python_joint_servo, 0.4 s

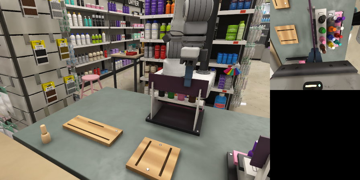R joints -24 14 118 0 48 109, 458 174 194, 0 0 -100, -100 -7 0, 3. Torso joints 487. Base. Camera 964 278 366, -78 -50 -38, -53 85 -1
arm.servo_j([-0.411, 0.244, 2.055, -0.001, 0.842, 1.911])
arm.gripper.move(0.003)
torso.move(0.487)
base.move(0.000, 0.000, 0.000)

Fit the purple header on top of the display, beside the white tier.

arm.servo_j([-0.411, 0.250, 2.060, 0.000, 0.832, 1.911])
arm.gripper.move(0.000)
